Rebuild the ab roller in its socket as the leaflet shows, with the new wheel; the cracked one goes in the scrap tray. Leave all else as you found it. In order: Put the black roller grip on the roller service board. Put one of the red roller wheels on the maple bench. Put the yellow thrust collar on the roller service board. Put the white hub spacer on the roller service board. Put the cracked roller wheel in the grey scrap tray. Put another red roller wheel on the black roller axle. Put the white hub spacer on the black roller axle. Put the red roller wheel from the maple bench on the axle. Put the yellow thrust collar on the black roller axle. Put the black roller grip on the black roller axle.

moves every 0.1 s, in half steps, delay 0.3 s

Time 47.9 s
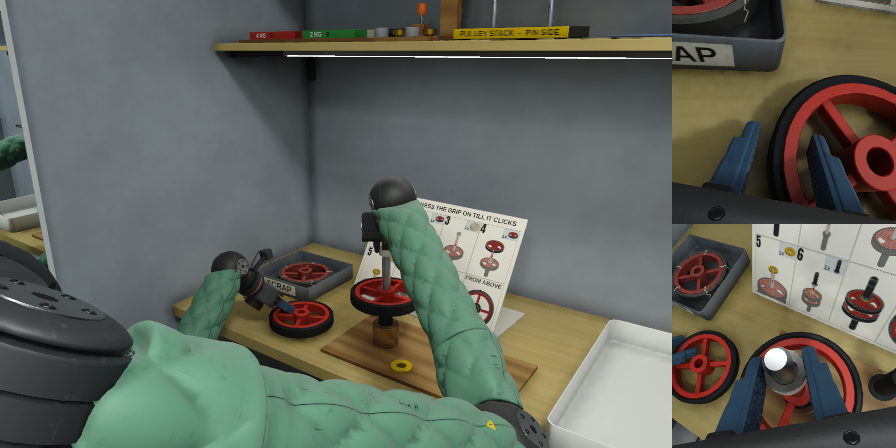C518 R524611546502571571600500498031e542617390 L465664586556570545563500422041e397673449

R501536496
R499528496
R498514498
hold
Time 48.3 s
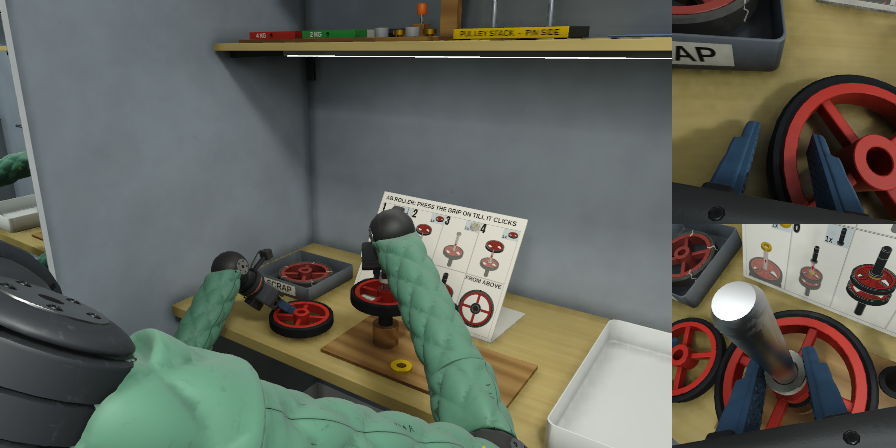C518 R524625546502571571600500498031e540623387 L465664585556570545562500422041e397673449

hold
hold
R501500496500500500521 L500500498500500500460
hold
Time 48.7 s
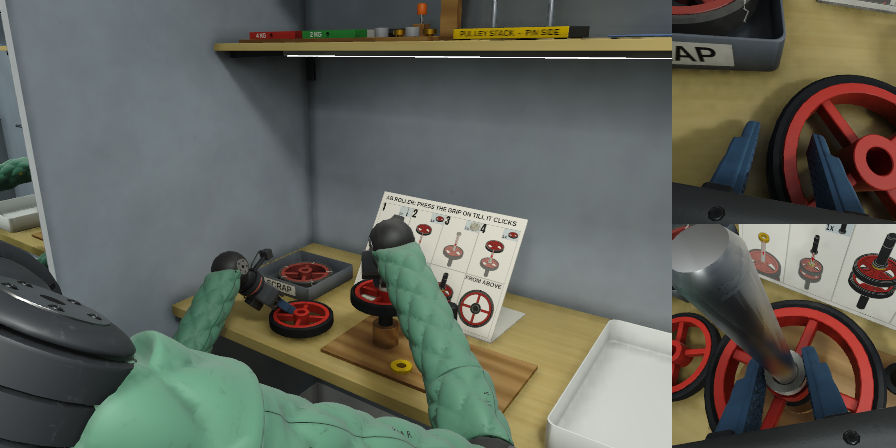C518 R524629546502571571600500498031e539625386 L465664585556570545562500422041e397673449

hold
R498500498
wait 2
R501492486 L501488496
R502480466 L501466496500502498500
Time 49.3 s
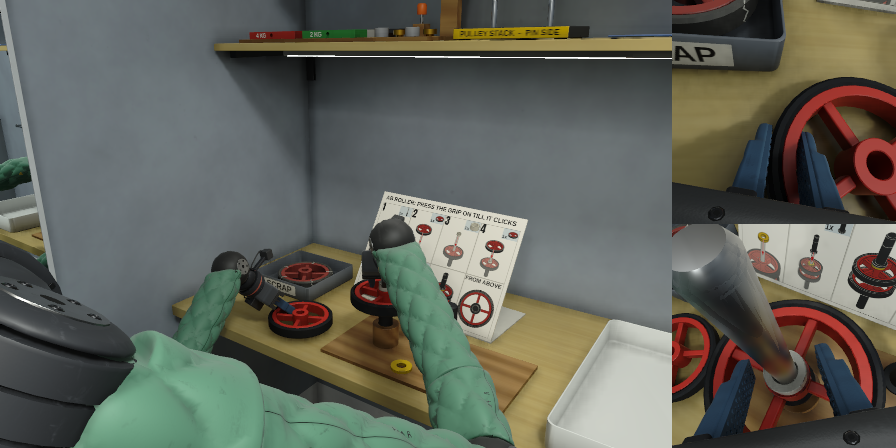C518 R524629546502571571600500498052e539625386 L465664585556570545562500422021e397673449

R505466440 L507434493500504498500
R509454416 L516410489500510500500e520476546
R515462405502498500510 L527394485500514500500e525470555
R518490410 L529394485500516500500e528466560
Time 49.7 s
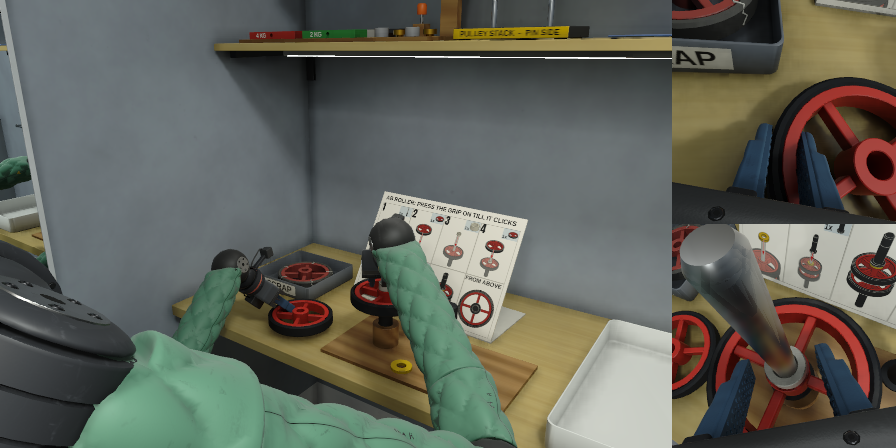C518 R524627543502571571600500498052e541625384 L465662585556570545562500422021e397673450

R519530420 L533398484498518500500e532464559
R516566434 L535398484498520500500e534458561
R513594450 L538400482500520498500e536456559
R509608463 L540398481500522498500e538452560
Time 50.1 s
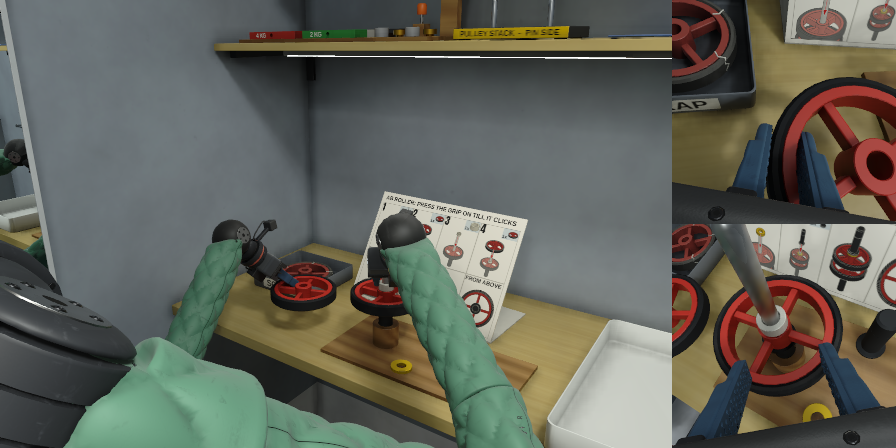C518 R526621526501570571600500498062e547626370 L469642583560569540555501417021e401668458

R505606474502500500500 L543400477498522500500e540448558
R501594484 L545402476498522500500e543444557
R500580490 L551404475500522498500
R499556494 L554410473500522498500
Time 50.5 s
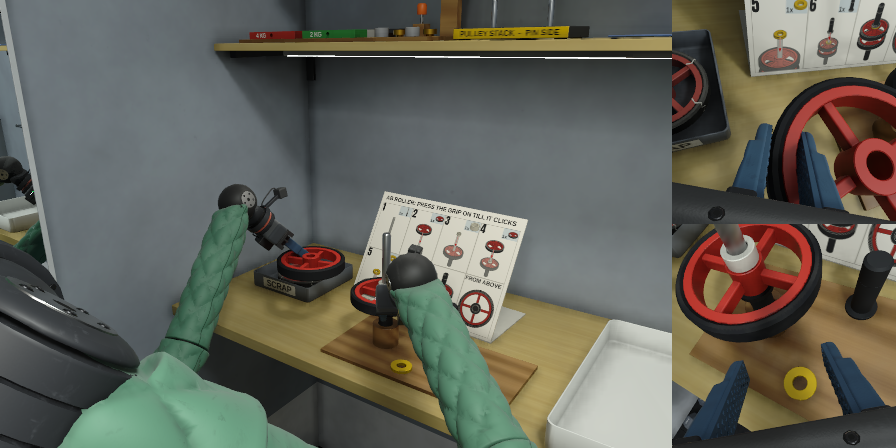C518 R529638515501570571600500498062e547633355 L477621580565569531543501410021e407661468

R498532498 L560414470498520500500
R498514498 L569424468498518500500
L573438467500516500500
L571458468500512498500e542460514
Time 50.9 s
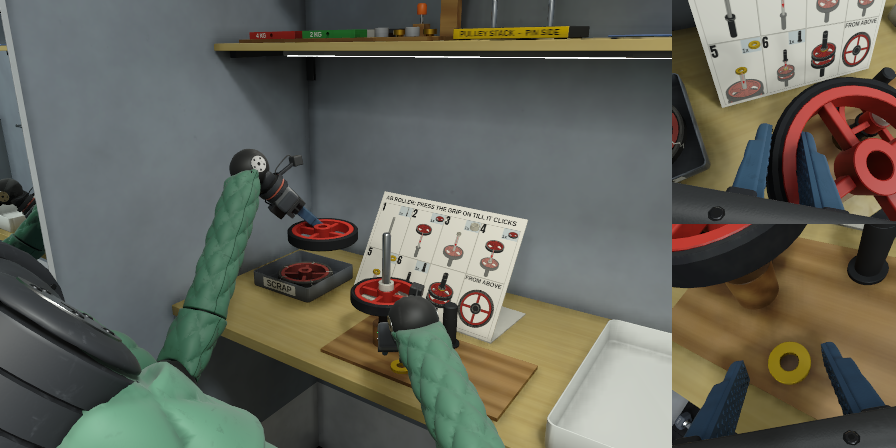C518 R530654513501569572600500498062e543639350 L488602575569569520528501404021e416650477

L562478473498508498500
L545494478498506498500
L527498487
L509498494500502500500
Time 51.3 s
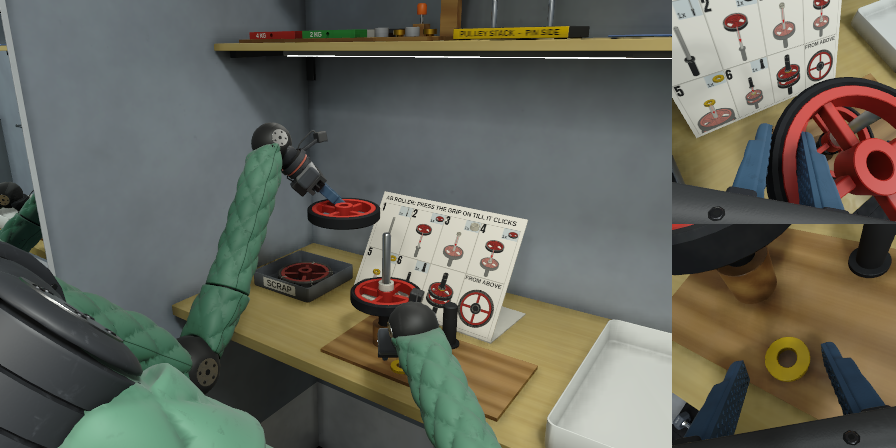C518 R530656513501569572600500498062e543640349 L502589568571570513517501401021e426641481

hold
hold
hold
hold
